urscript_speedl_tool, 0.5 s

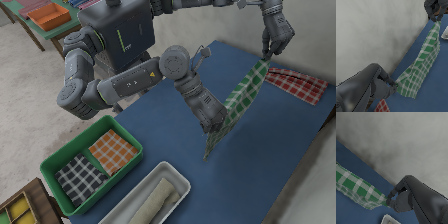R 73 468 299, 0 100 -1, 75 -1 -67, 0, tips 15 37 125, 17 52 126, 6 44 64, -10 42 57, -22 41 52. L 306 440 560, 0 100 0, -35 0 94, 0, tips 16 -40 125, 17 -51 126, 6 -45 64, -10 -42 57, -21 -42 52. Base. Camera 740, -9 79 61, 99 12 0

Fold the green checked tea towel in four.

speedl(in_tool([0.000, 0.000, 0.000, 0.00, 0.00, 0.00]), a=5) # right
rq_move(255) # right
set_thumb([0.000, 0.000, 0.000]) # right
set_index([0.000, 0.000, 0.000]) # right
set_middle([0.000, 0.000, 0.000]) # right
set_ring([0.000, 0.000, 0.000]) # right
set_little([0.000, 0.000, 0.000]) # right
speedl(in_tool([0.000, 0.000, 0.000, 0.00, 0.00, 0.00]), a=5) # left
rq_move(255) # left
set_thumb([0.000, 0.000, 0.000]) # left
set_index([0.000, 0.000, 0.000]) # left
set_middle([0.000, 0.000, 0.000]) # left
set_ring([0.000, 0.000, 0.000]) # left
set_little([0.000, 0.000, 0.000]) # left
set_base([0.000, 0.000, 0.000])
